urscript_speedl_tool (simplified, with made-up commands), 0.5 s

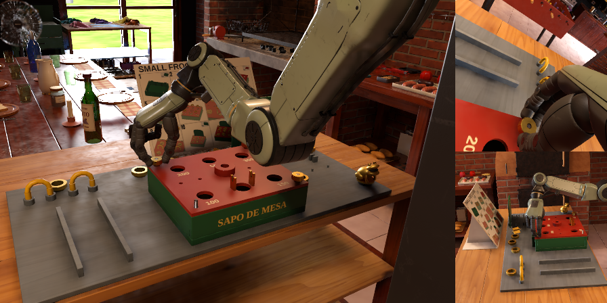R -161 411 909, 0 100 0, -98 0 -21, 20, tips 19 36 148, 31 75 150, 8 74 150, -13 48 74. Base. Camera 522, 1 39 92, 100 -3 0

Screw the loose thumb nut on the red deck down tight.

speedl(in_tool([-0.001, -0.001, 0.001, 0.00, -0.01, 1.46]), a=5)
rq_move(245)
set_thumb([0.001, 0.004, 0.000])
set_index([0.000, 0.000, 0.000])
set_middle([0.000, -0.002, 0.000])
set_ring([0.000, 0.004, -0.011])
set_base([0.000, 0.000, 0.000])
